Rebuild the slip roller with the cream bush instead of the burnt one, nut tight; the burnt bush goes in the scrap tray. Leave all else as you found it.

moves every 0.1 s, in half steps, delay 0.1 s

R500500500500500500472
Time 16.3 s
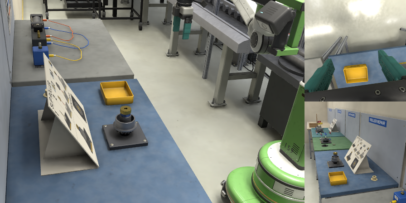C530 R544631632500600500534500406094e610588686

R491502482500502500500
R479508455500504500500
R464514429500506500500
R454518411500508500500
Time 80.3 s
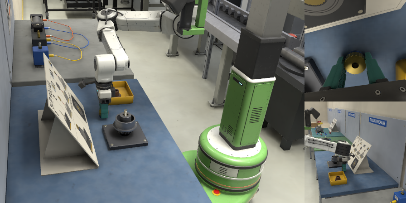C530 R466705574501600500475500597041e461628658

R503444496500464500500
R505442496500462500500e496454497
R506444490500462500500
R508446489500462500500
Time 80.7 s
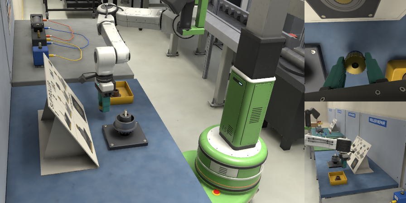C530 R467694573500600500450500586041e461619657

R509448487500462500500
R510446484500462500500e498462486
R515450480500462500500e498460481
R517452479500462500500
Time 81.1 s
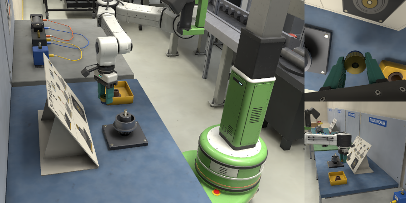C530 R469683570500600500428500569041e460611654

R519456475500462500500
R521458470500462500500
R524462467500462500500
R526466466500462500500
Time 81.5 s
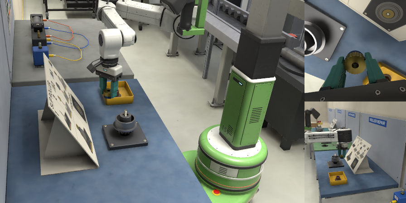C530 R473674564500600500411500546041e459607648

R527472463500464500500
R530476459499464498500e498488454
R531480459499462498500e499490452
R531484459500462500500e500494449
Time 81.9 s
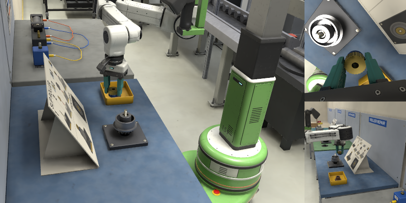C530 R479669556500600500402500520041e459604638

R531490459500462500500e501496451
R530494457500462500500
R532500456498462501500
R533506458498462501500
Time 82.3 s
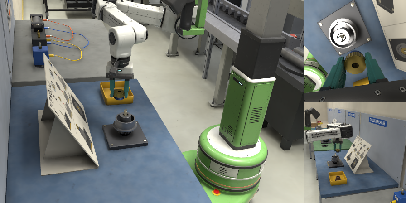C530 R485667547500600501400500492041e459605627

R529516462500464500500
R523522469500468500500
R514516482500480500500
hold
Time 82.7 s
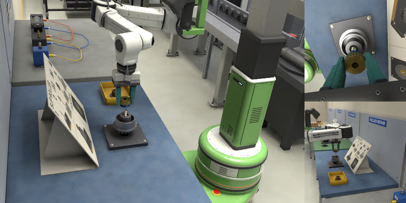C530 R490671539500600500405500468041e459608619

hold
R500504500499492498500e499500503
R500512500500486500500e500502500
R500520500500490500500
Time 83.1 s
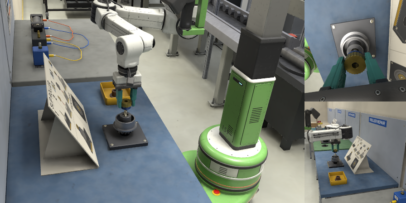C530 R491672539500600500407501463041e459609619

R501522502
R501522502
R501522502
R500514500
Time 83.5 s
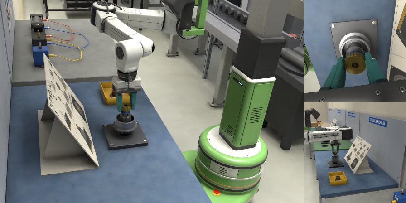C530 R491677539500600500408501460041e459612619

hold
hold
R500502500500528500500
R500502500500558500500e500496500
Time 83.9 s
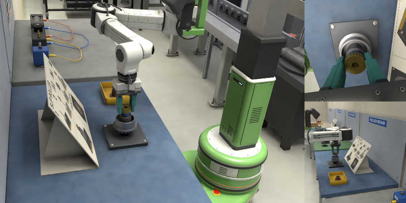C530 R491678539500600500408500462041e459612619

R500502500500584500500
R500502500500600500500
R500502500500608500500e500498500
R498502501500608500500
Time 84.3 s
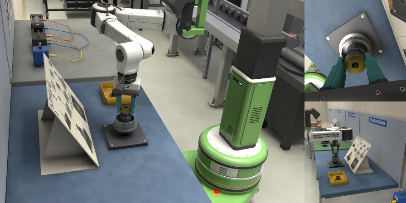C530 R491678539500600500403500524041e459612619

R498502501500608500500
R498502501500610500500e501500497
R500502500500610500500
R500502500502608499500e501496497
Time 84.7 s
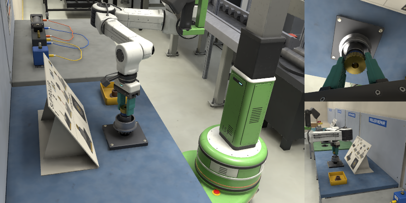C530 R491678539500600500449500586041e459612619

R498502501502608499500
R498502501500608500500e502494499
R498502501500608500500
R498502501502608499500
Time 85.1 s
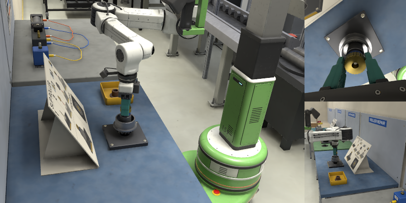C530 R491678539500600500525500597041e459611619

R498502501502610499500e500496500
R498502501502610499500
R499502503502608499500
R499502503502608499500e501496497
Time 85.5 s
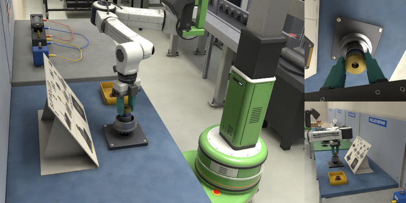C530 R491678539500600499587500550041e459610619

R499502503502608499500
R501502502502608499500
R501502502502610499500e501498497
R501502502502610499500
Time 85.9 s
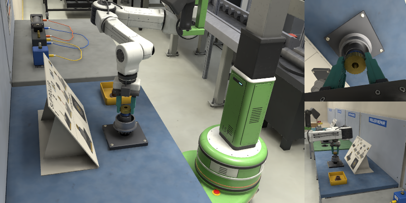C530 R491678539500600500596500473041e459609619

R499502503502608499500
R499502503502608499500e500496500
R501502502500608500500
R501502502500608500500
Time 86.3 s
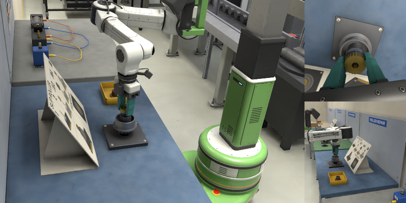C530 R491678539500600500549500413041e459609618

R501502502500608500500e500496500
R501502502500608500500
R501502502500608500500e500498500
R501500502500602500500
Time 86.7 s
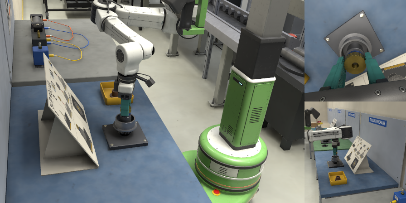C530 R491679539500600500472500404041e459608618

R501500502500566500500e501494502
hold
hold
hold
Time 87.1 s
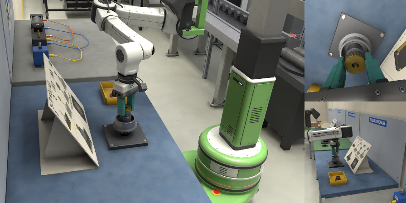C530 R491679539500600500438500422041e460607618

R500502500500500500512
hold
hold
hold
R500498500500490500500
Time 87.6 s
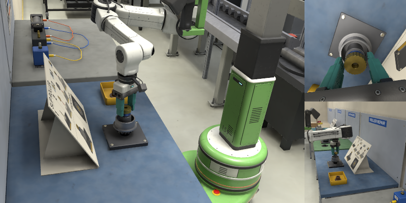C530 R491679539500600500437500422053e460608618

R500498500500450500500
R500500500500404500500e498506501
R500500500500382500500
R501500502500378500500e500500500
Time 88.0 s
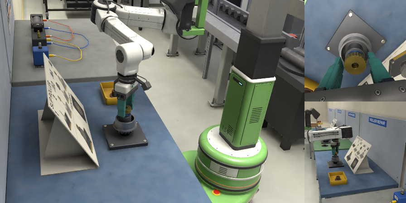C530 R490679539500600500479500402053e459609618

R501500502500378500500
R500498500500376500500e500502500
R500498500500376500500
R500500500500378500500e500502500
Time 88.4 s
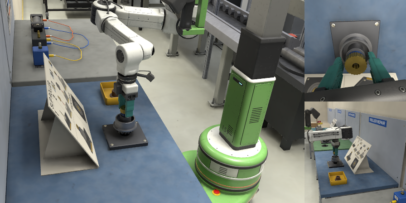C530 R490679539500600500564500423053e459609619

R500500500500378500500
R500498500500378500500e500502500
R500498500500378500500
R502500499500376500500e501498497
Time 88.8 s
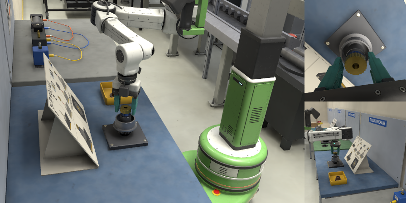C530 R490679539500600500600500501053e459610619

R502500499500376500500
R500498500500378500500
R500500500500378500500e500504500
R500500500500378500500
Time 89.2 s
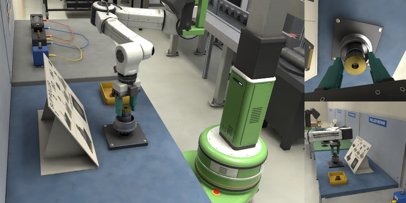C530 R491679539500600500561500579053e459611619

R501498502500376500500e500500500
R500498500500376500500
R500500500500378500500e500498500
R500500500500378500460
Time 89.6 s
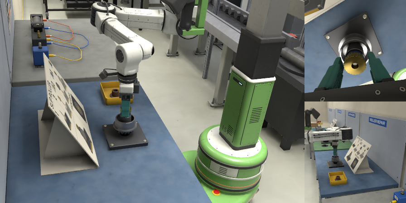C530 R491679539500600500476500597053e459611619

R501500502500378500460e500500500
R500500500500386500460
R500500500500426500500
R500498500500480500460
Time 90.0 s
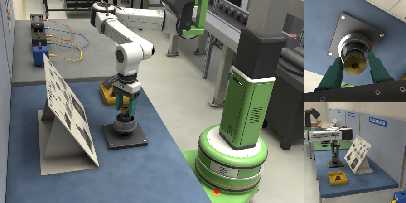C530 R491679539500600501412500548047e459612618

R500498500500544500460e499498503
R500498500500594500490
R500498500500618500490e499496503
R500498500500624500490
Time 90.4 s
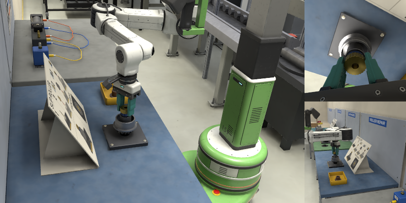C530 R491679539500600500437500578041e459612619

R500498500501624502500e500494500
R500498500501622502500e500494500
R500498500500622500500e502490499
R499498503500622500500
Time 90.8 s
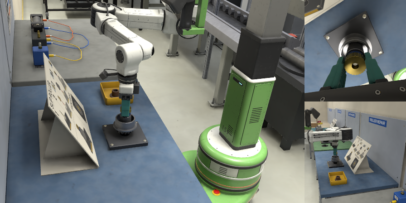C530 R491679539500600500522500598041e459611619

R499498503500622500500
R500498500500622500500e500492500
R500498500500622500500
R500498500500622500500
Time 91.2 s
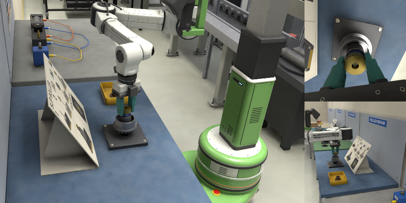C530 R491679539500600500590500544041e459610619

R499498503502622499500e500498500
R499498503502622499500
R500498500502622499500e501494497
R500498500500622500500
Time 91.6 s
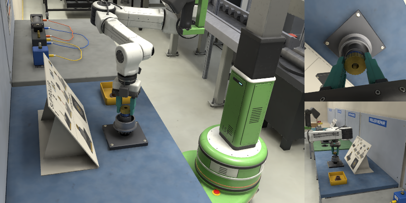C530 R491679539500600500591500458041e459610618

R500498500500622500500e502490499
R499498503501622502500
R499498503501622502500
R499498503500616500512e500496500
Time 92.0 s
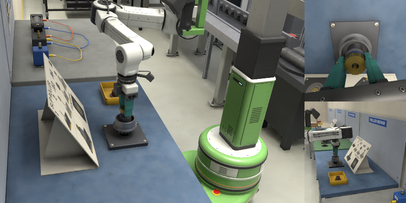C530 R491679539500600500525500403041e459609619

R500496500500578500500
R500496500500534500500
hold
hold
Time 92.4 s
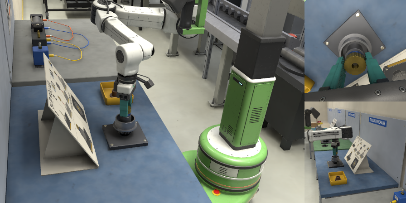C530 R491679539500600500478500402052e459609619

R501500502
hold
hold
R500500500
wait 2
R500500500500450500500
R500500500500400500500e501502497
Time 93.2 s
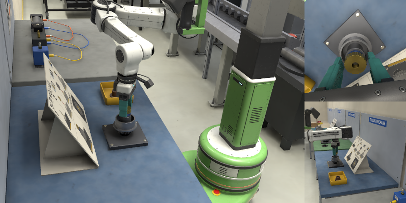C530 R491679539500600500482500402053e459609619

R500500500500380500500
R501498502500378500500e501502497
R501498502500378500500
R500500500500378500500e501500497
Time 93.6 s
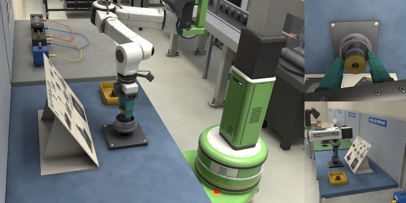C530 R491679539500600500564500423053e459610619

R500500500500378500500
R500498500500376500500e501500497
R500498500500376500500
R502500499500378500500e501500497
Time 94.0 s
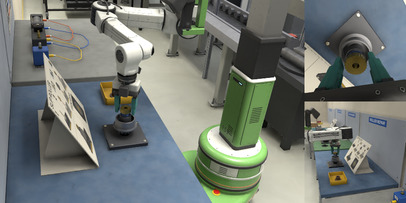C530 R490679539500600500600500502053e459610619

R502500499500378500500
R500498500500376500500e500500500
R500498500500376500500
R500500500500378500500e499500503
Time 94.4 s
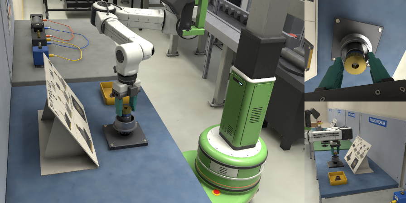C530 R490679539500600500561500579053e459611618

R500500500500378500500
R501500502500378500500e499500503
R501500502499378498500
R500500500500378500500e499500503
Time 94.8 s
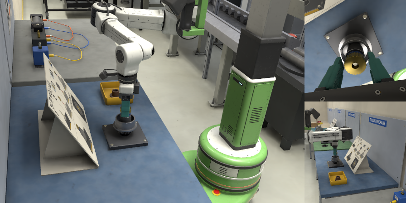C530 R491679539500600500476500597053e459611619

R500498500500376500500
R500498500500376500460e500498500
R500500500499378498460
R500500500500386500460
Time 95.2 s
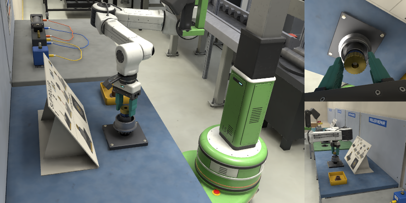C530 R491679539500600500409500542053e459612619

R500500500500426500460e500498500
R500498500500480500460
R500498500500546500490
R500498500500596500490
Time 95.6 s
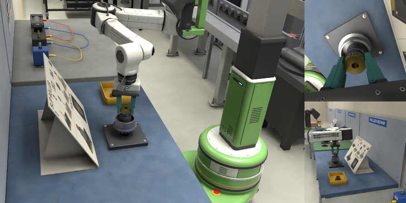C530 R491679539500600501400500505040e459612618

R500498500500618500490e499498503
R500500500500622500500
R500500500500622500500e500498500
R498500501500622500500
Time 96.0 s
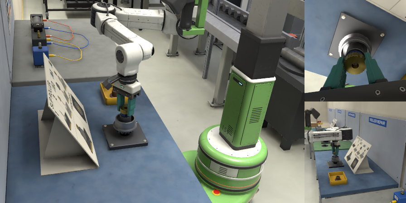C530 R491679539501600500438500578040e459612619

R498498501501622502500e500496500
R498498501501622502500e500494500
R498498501501622502500
R498498501501622502500e500496500
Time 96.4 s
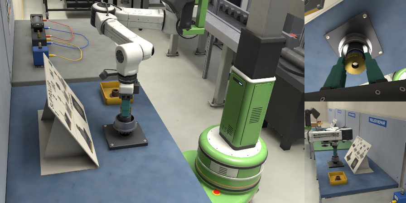C530 R491679539501600500521500598040e459612619

R498498501501622502500e501490497
R499500503503622501500
R499500503503622501500e501494497
R499500503502622499500
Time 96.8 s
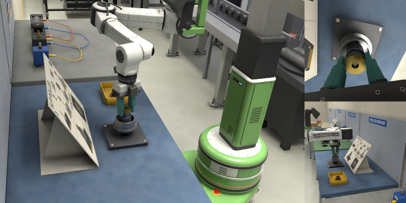C530 R491679539500600499589500545040e459611619

R499498503502622499500e502490499
R499498503502622499500
R499498503502622499500
R501498502502622499500e500494500
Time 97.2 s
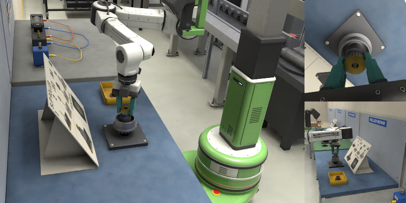C530 R491679539500600500591500459040e459610619

R501498502502622499500
R501500502502622499500
R501500502501624497500e500496500
R501500502499616498513
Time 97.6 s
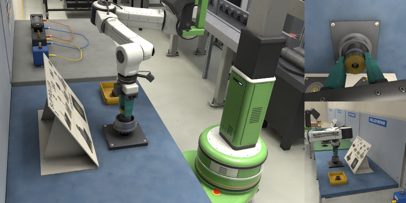C530 R491679539500600500525500403040e459609618

R501498502500576500500
R501498502500532500500
R501498502500508500500
hold
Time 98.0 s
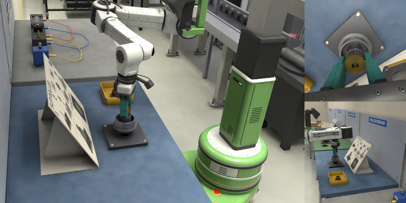C530 R491679539500600500479500402046e459609618

R500500500
hold
hold
hold
R500500500500458500500
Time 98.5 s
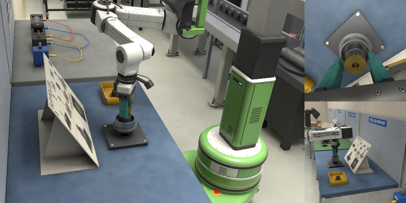C530 R491679539500600500479500402053e459609618

R500500500500414500500e500502500
R500498500500394500500
R500498500500392500500e500500500
R500500500500392500500
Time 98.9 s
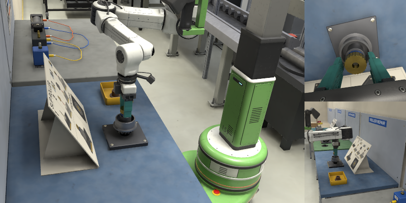C530 R491679539500600500546500411053e459610619

R500500500500392500500e500502500
R500500500502392499500
R500498500500392500500e501500497
R502498499500392500500
